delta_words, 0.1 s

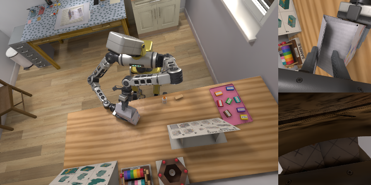R -263 1123 354, 89 9 -46, 46 2 89, 80. L -256 960 362, -27 81 -52, 37 59 72, 31. Base. Camera 1178, -14 89 44, 99 16 0

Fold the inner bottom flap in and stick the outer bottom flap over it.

R left 1 down 1 near 2 tipaway 1 tipright 1 close 2 L right 5 down 5 away 10 tipaway 12 tipright 6 close 1 B500500500
